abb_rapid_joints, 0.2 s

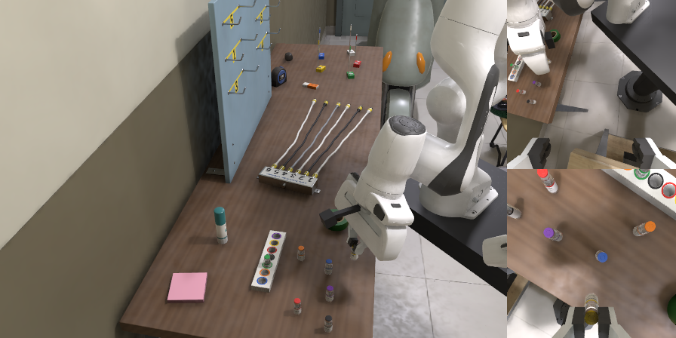R joints 96 9 -79 159 0 4 -150, 488 -265 79, 30 -6 -95, -22 -97 -1, 12. L joints 30 -10 -1 137 47 56 54, 438 46 251, -21 -59 -78, -82 54 -19, 80. Camera 1034 272 782, -41 -72 -56, -85 52 -5
T_ROB_R: MoveAbsJ [95.8,8.7,-79.4,158.9,0.3,4.0,-149.8], vmax, fine, tool0;
T_ROB_R: g_MoveTo 11.7;
T_ROB_L: MoveAbsJ [30.4,-9.8,-1.2,137.2,47.5,55.8,53.5], vmax, fine, tool0;
T_ROB_L: g_MoveTo 80.0;

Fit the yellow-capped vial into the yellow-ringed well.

T_ROB_R: MoveAbsJ [100.2,7.7,-88.6,156.8,0.0,7.0,-153.4], vmax, fine, tool0;
T_ROB_R: g_MoveTo 0.0;
T_ROB_L: MoveAbsJ [30.4,-9.8,-1.2,137.2,47.5,55.7,53.5], vmax, fine, tool0;
